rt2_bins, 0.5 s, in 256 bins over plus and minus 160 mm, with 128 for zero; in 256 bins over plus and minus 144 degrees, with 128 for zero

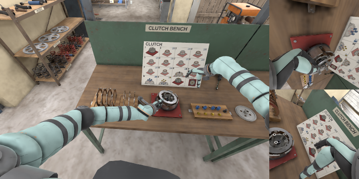R 643 -233 217, 0 0 -100, 83 56 0, 81, tips 13 -10 103, 18 89 104, 3 90 105. L 546 -76 109, 78 -60 15, -9 13 99, 0, tips 13 -35 104, 14 -45 105, 6 -38 52. Base. Head 11 47. Camera 75 14 703, 66 13 -74, 19 -98 0

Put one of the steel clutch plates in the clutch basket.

0 128 128 128 128 128 128 0 128 128 128 128 128 128 128 128 128 128 128 113 128 128 128 254 128 128 128 128 128 128 128 128 128 128 128 128 128 128
